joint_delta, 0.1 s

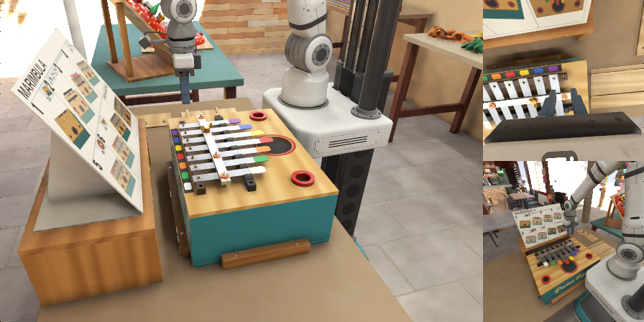R joints -12 11 124 0 45 17, 455 82 241, 0 1 -100, -10 -100 -1, 28. Torso joints 485. Base. Camera 592 983 609, -26 -80 -53, -95 31 1

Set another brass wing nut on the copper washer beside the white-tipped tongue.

R591534477495489413500 B500500500
